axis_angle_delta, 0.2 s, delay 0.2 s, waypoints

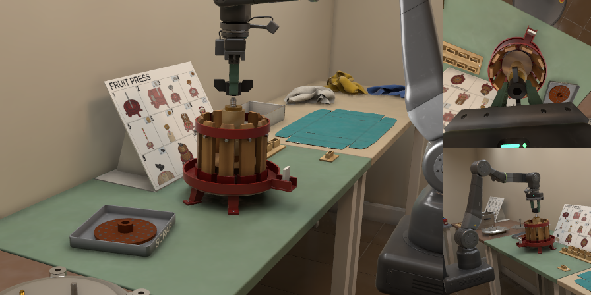R 569 -14 271, 0 0 -100, -46 89 0, 36. Base. Camera -51 1274 542, 43 -86 -28, -89 -45 2

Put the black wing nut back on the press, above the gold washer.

position: 0.0 0.0 -0.4; rotation: -0.37 -0.33 0.87 0.4; gripper: 2.5
base: 0.0 0.0 0.0
